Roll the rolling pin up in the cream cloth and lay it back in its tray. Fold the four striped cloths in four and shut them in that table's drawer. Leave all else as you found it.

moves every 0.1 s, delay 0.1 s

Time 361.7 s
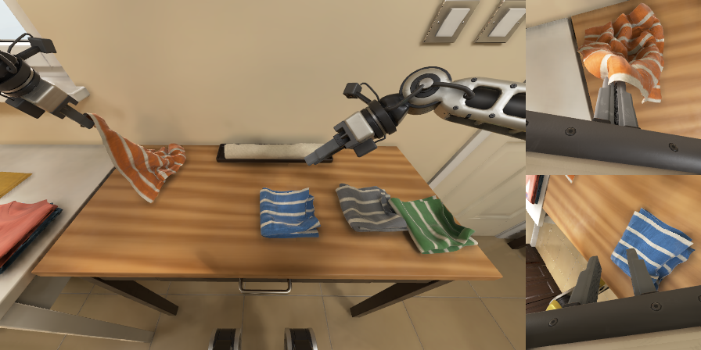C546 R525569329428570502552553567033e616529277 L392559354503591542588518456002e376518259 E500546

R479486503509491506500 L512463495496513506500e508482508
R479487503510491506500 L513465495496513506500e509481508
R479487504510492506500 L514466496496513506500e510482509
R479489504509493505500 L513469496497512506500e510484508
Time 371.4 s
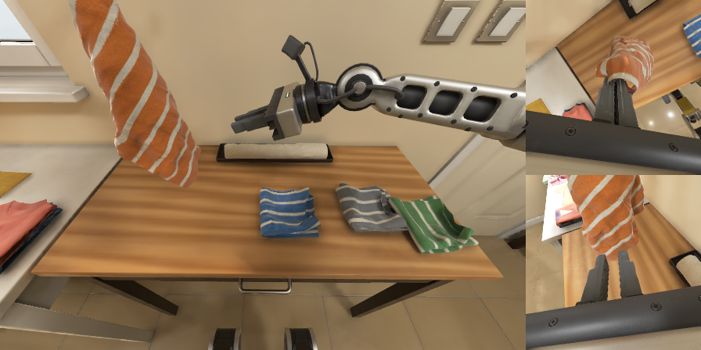C546 R487549334410539519521499598014e601530292 L436499344500596529571520433002e405483274 E500546

R507499499500504501500 L506499506500483495500e508494501
R506500499500505501500 L506498506500483494500
R507499499500505500497e505485494 L506499506500482494500
R506499498500505500500 L507499506500483495500
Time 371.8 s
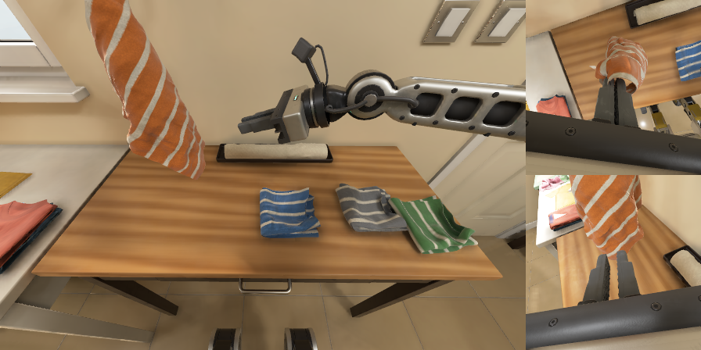C546 R490549333411538526528499596011e604527289 L438498347500596529588514454002e408481275 E500546

R505499498500505501500 L507499506500483495500
R505500499500504501500 L506499506500483495500
R504500498500504500494 L506499505500484495500
R502500498500504500500 L506499505500485495500
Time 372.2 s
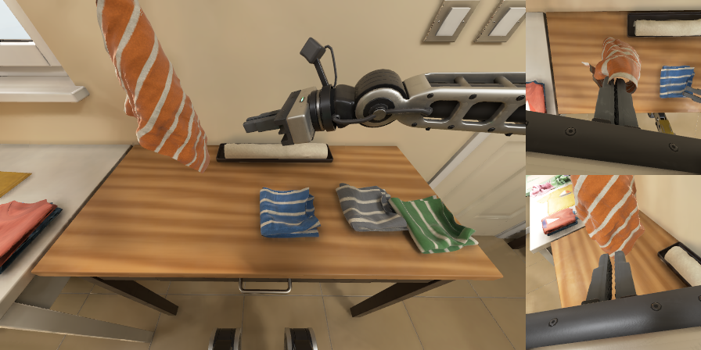C546 R492549332413538532534499594006e606521287 L441498349500596529598506479002e412480277 E500546

R501499498500504500500 L506499505500485496500
R501500498500504500500e503506499 L507499505500485496500
R501500498500504501500e503507499 L508499505500485495500
R500500499500505501500e502508500 L507499505500485495500
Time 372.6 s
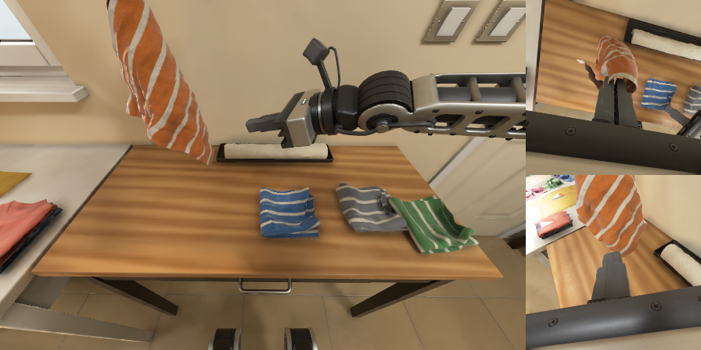C546 R493549331415538538540499592000e607522286 L444497352500596529600499503002e416479279 E500546

R500500499501505500500 L507500505500484495500
R500499498501505500500 L508500505500484496500
R500499498500505501500 L509499505500484495500
R500499499500505501500 L510499504500483495500
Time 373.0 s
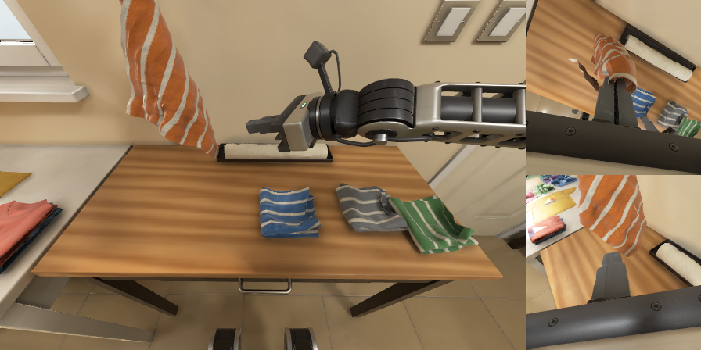C546 R493548330418536545548499588000e608527286 L448497354500596529595491530002e421479281 E500546

R500499498500505501500 L509499505500483495500
R501500498501505500500 L509498505500483495500
R501500498501505500500 L510499505500483495500
R500499498500505501500 L510499505500483495500
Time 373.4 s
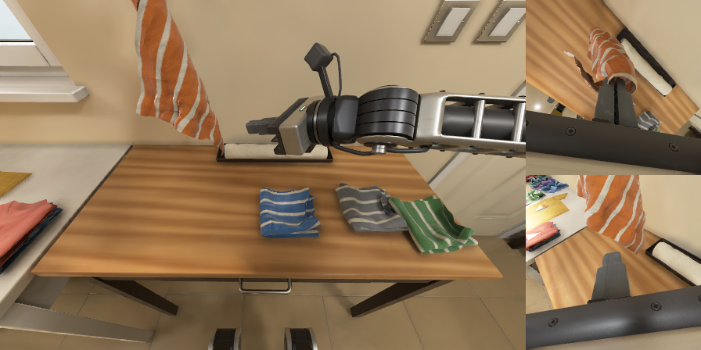C546 R494548330421536551554499584000e607530287 L452497356500596529585485551002e425478282 E500546

R500500498500505501500 L510499505500483495500
R500500498500505500500 L510499505500484495500
R500500498500505500500 L510499505500484495500
R500499498501505500500 L510499504500484495500
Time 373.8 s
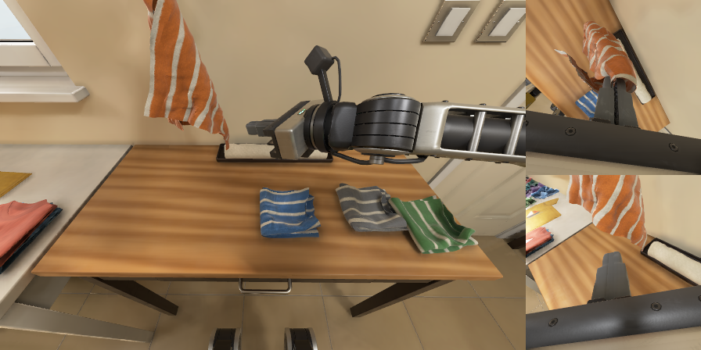C546 R494548329425535557560499580000e606533288 L456496358500596529567479571002e431479284 E500546

R501500498501504501500 L509499504500484495500
R501500498500504501500 L509499504500485496500
R501499499500505500500 L509499504500486496500
R500499498501505500500 L509500504500486496500
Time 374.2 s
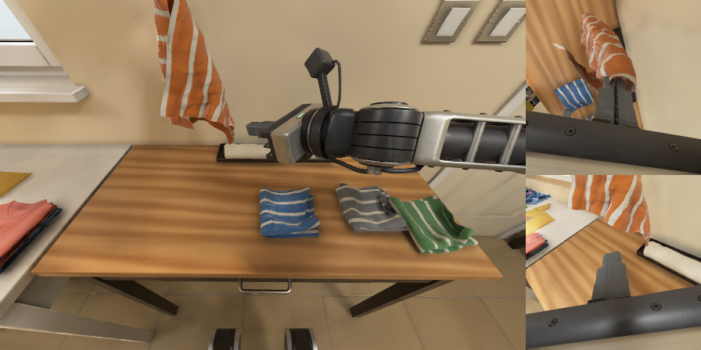C546 R494548328429534562566499575000e605535289 L460496360500596529547474585002e437479286 E500546

R500500498501504501500 L508500504500486496500
R500500499500504501500 L508499504500487496500
R500499498500503500500 L508499503500488496500
R500499498500503500500 L507499503500489497500
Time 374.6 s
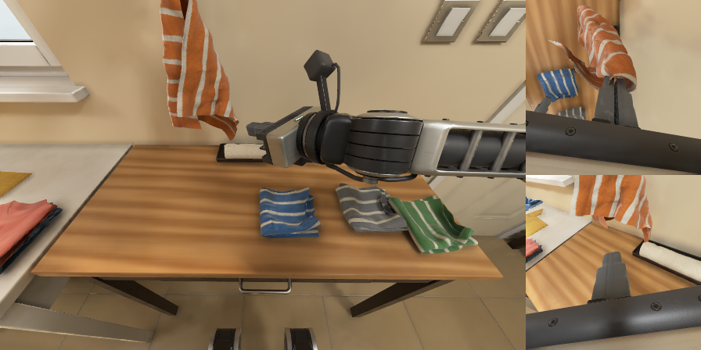C546 R494548328433533567571499571000e602537291 L464495362500596529526472592002e443481288 E500546

R501500499500503500500 L506499503500490497500
R501500499500503500500 L506500503500491497500
R500500499501503500500 L505500502500492497500
L504500502500493498500
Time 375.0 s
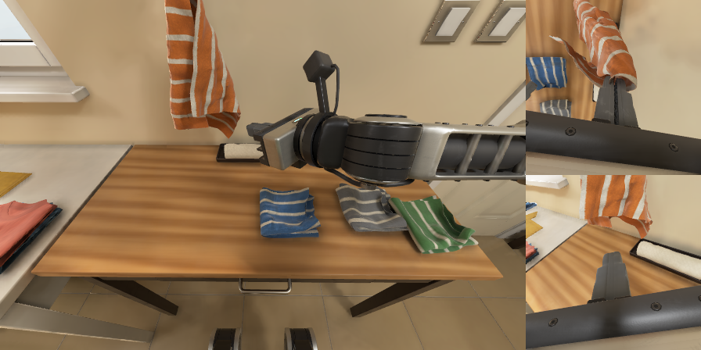C546 R494548327437533570574499567000e601537292 L467495363500596529510471595002e449483290 E500546

R500500499500501500500 L503499502500495499500
L503500501500497500500
L501500500
hold
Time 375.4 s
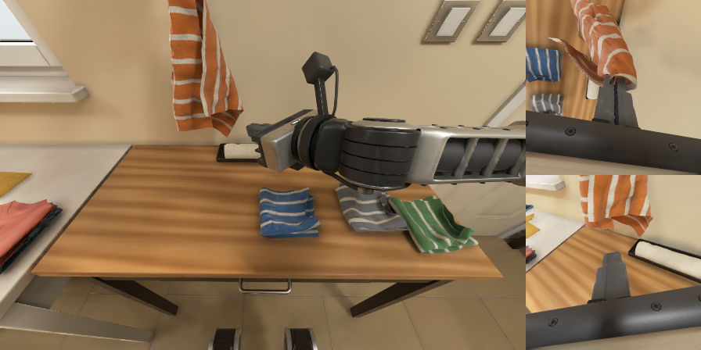C546 R494548326438532572575499566000e600538292 L469495364500596529501471596002e455485291 E500546

hold
L500500500
hold
hold
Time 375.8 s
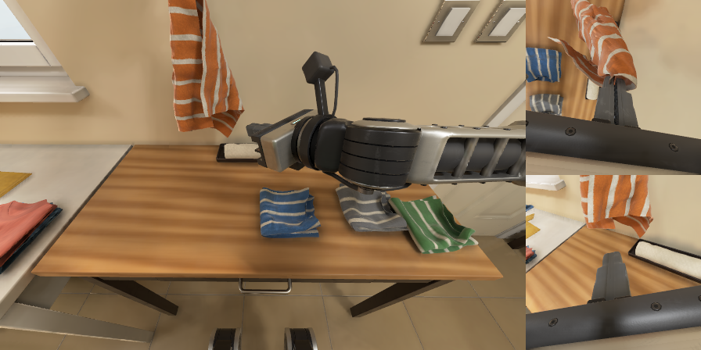C546 R494547326438532572575499566000e600538292 L468495364500596529501471596002e456485291 E500546

hold
hold
hold
hold
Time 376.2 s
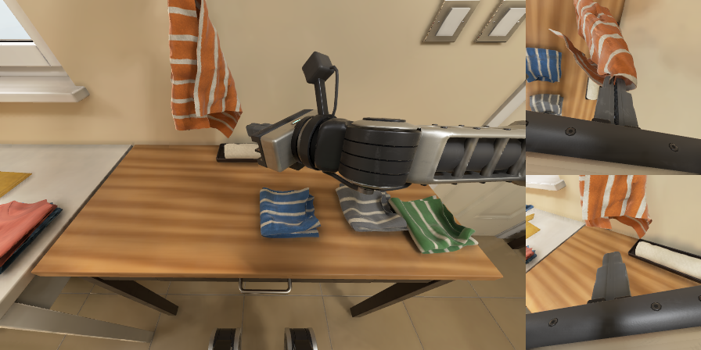C546 R494547326438532572575499566000e600538292 L468495364500596529501471596002e456485291 E500546

hold
hold
hold
hold
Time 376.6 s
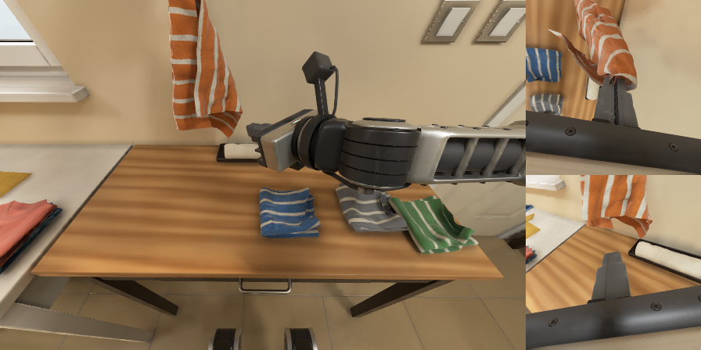C546 R494547326438532572575499566000e600538292 L468495364500596529501471596002e456485291 E500546

hold
hold
hold
hold
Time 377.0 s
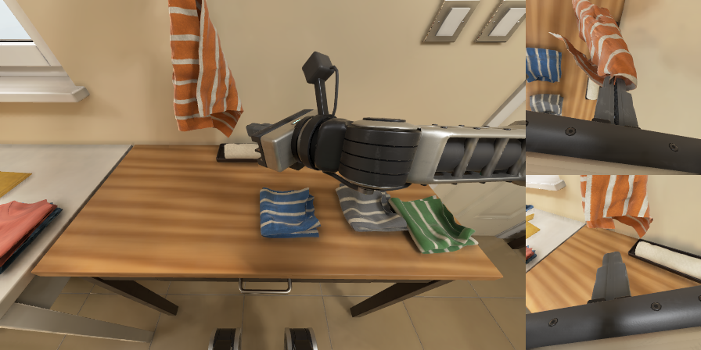C546 R494547326438532572575499566000e600538292 L468495364500596529501471596002e456485291 E500546

hold
hold
hold
hold
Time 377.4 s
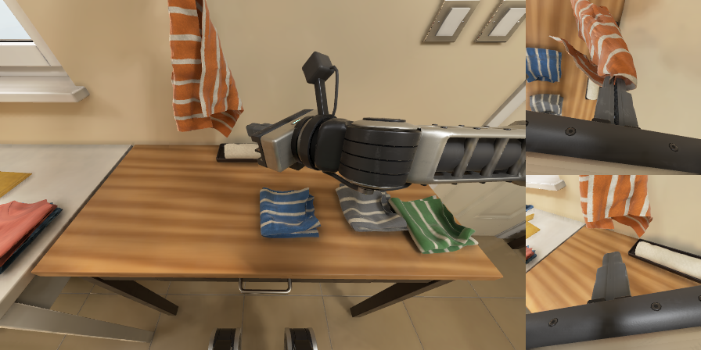C546 R494547326438532572575499566000e600538292 L468495364500596529501471596002e456485291 E500546

hold
hold
hold
R495499502500503500510
R490498504500506500512
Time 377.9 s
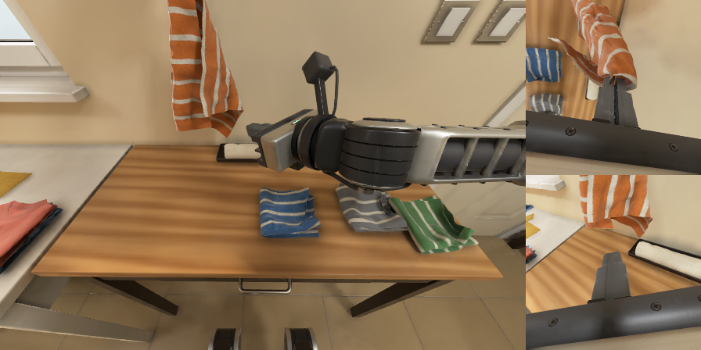C546 R494547326438532572575499566000e600538292 L468495364500596529501471596002e456485291 E500546

R486497505499508500500e472496518
R484496505499510500506e465494520
R481496505500511499500
R480495507500511499506
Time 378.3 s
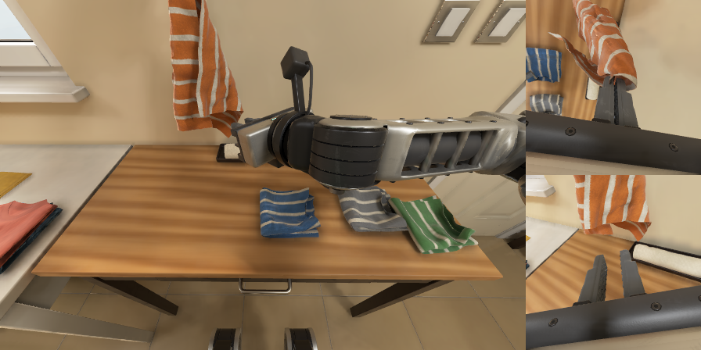C546 R489546328447533578583499557018e588537300 L468495364500596529501471596002e456486291 E500546

R479495507500512500500 L500500500500500499500
R480495506499512500506 L500500500
R481496505499511500500e462486507
R484496504500509500506e468478504
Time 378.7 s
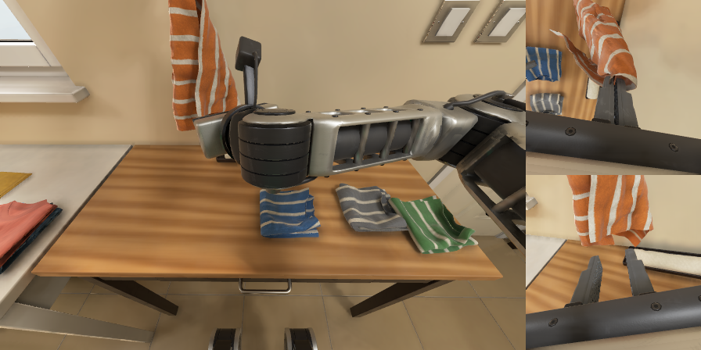C546 R480544331462534586591499541030e569535306 L468495364500596529501471596002e456486291 E500546

R487497503500507499500e474481502
R490497503500506500500e480487501
hold
R499500500
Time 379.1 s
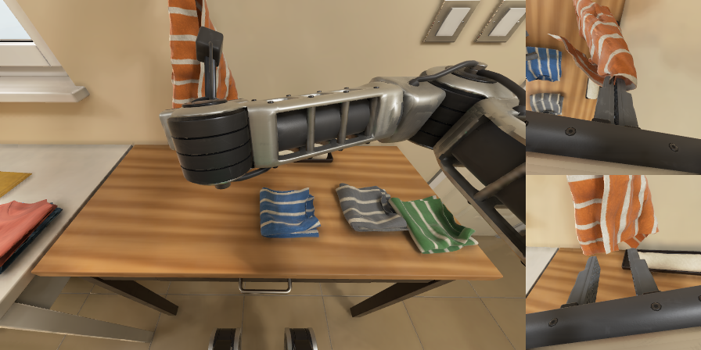C546 R473543333473534590596499530036e557527307 L468495364500596529501471596002e456485291 E500546

hold
hold
hold
R498502505e499496500
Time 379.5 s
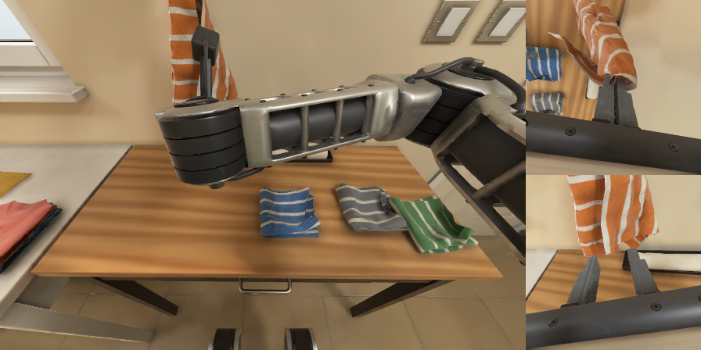C546 R473543333473534590596499529036e556527307 L468495364500596529501471596002e456485291 E500546

R495504510e498493500
R493505514e497490499
R492506516e496487499
R492506517e495487499
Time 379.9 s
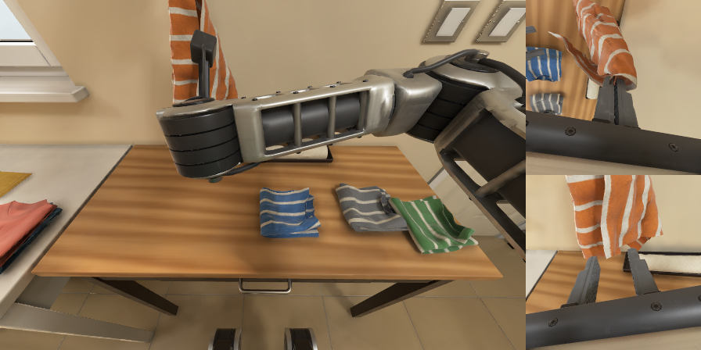C546 R471544337473534590596499529036e555524307 L468495364500596529501471596002e455485291 E500546

R492505516e495494499 Le503501500
R494504512
R497503508
R498502504
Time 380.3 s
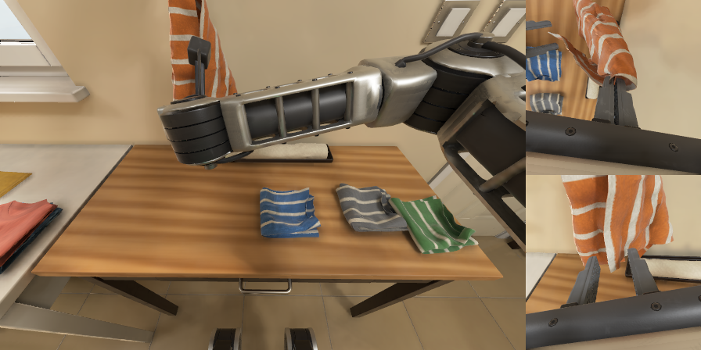C546 R468546344473534590596499529036e553522307 L468495364500596529501471596002e455485291 E500546

hold
R500500500
R500499500500500500491
hold
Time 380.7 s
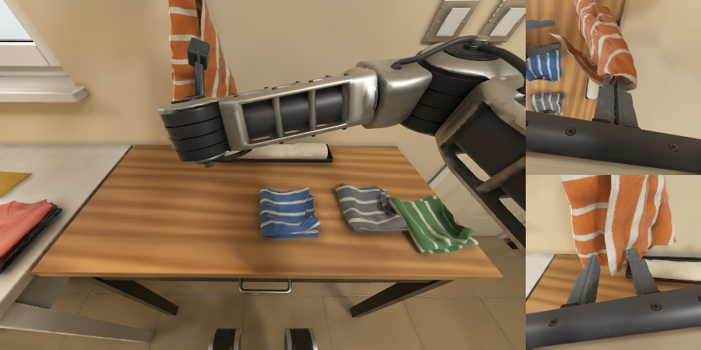C546 R467547345473534590596499529036e553522307 L468495364500596529501471596002e455485291 E500546

R500500500
hold
R500500500500500500491
hold
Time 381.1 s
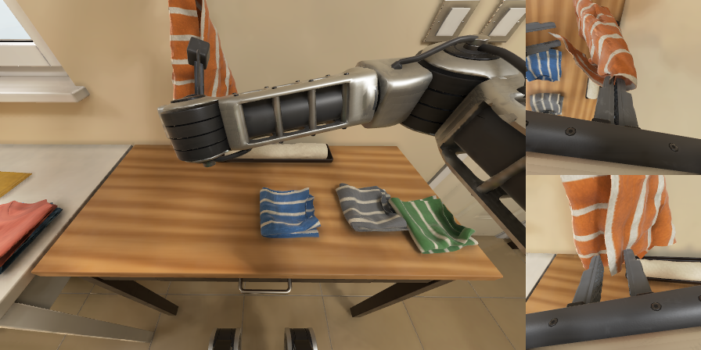C546 R467547345473534590596499529018e553522307 L468495364500596529501471596002e455485291 E500546

R500500500500500500492
hold
hold
R500500500500500500497
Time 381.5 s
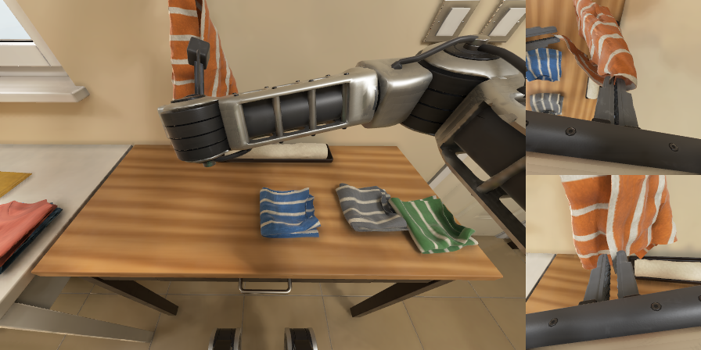C546 R467547345473534590596499529010e553522307 L468495364500596529501471596002e455485291 E500546

hold
R500500500500500500506
hold
hold
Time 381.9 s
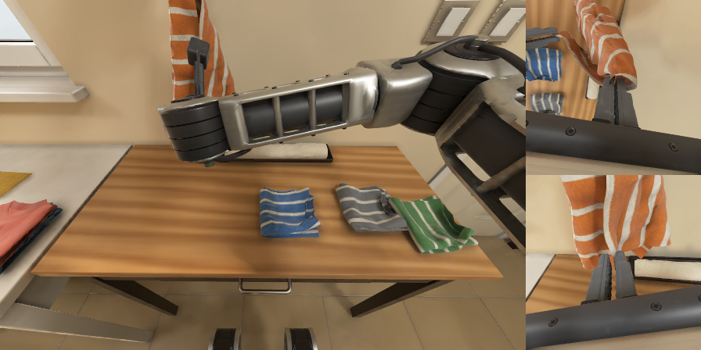C546 R467547345473534590596499529009e553522307 L468495364500596529501471596002e455485291 E500546

R500500500500500500490
hold
hold
hold
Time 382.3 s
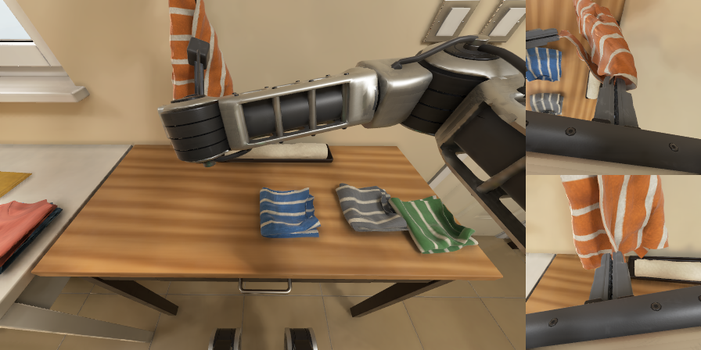C546 R467547345473534590596499529002e553522307 L468495364500596529501471596002e455485291 E500546

hold
hold
hold
hold
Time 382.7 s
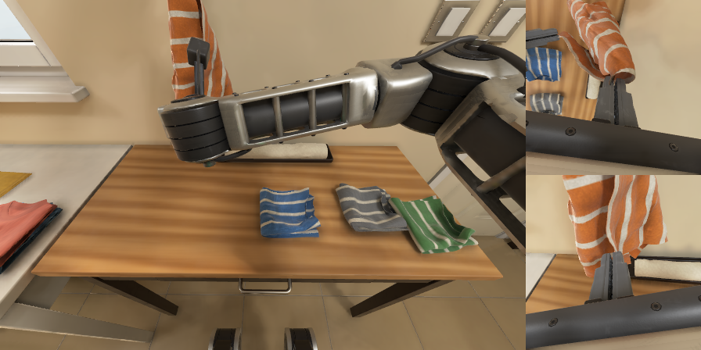C546 R467547345473534590596499529002e553522307 L468495364500596529501471596002e455485291 E500546

hold
hold
hold
hold
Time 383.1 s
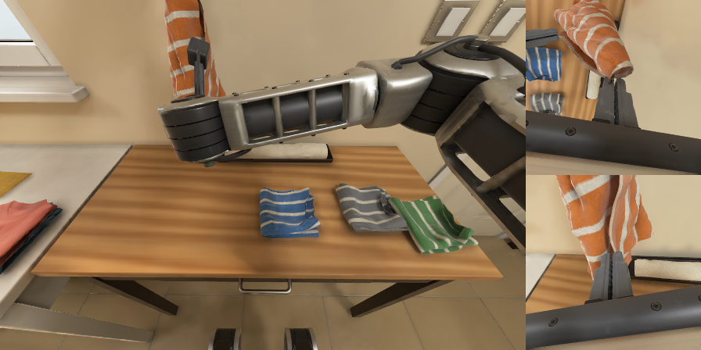C546 R467547345473534590596499529002e553522307 L468495364500596529501471596002e455485291 E500546

hold
hold
hold
hold
